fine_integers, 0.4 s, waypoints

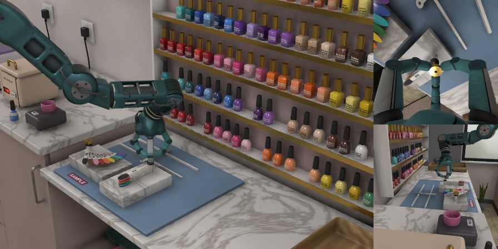R 462 -184 895, 0 0 -100, 15 -99 0, 22, tips 0 -19 137, 17 10 136, -16 9 137. Base. Camera -672 -1148 1709, 73 53 -43, 59 -81 -1
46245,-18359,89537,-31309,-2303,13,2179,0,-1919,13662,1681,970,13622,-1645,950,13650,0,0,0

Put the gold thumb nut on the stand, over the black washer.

46318,-17959,89062,-31301,-2307,13,666,0,-1663,13541,1465,761,13514,-1444,649,13556,0,0,4
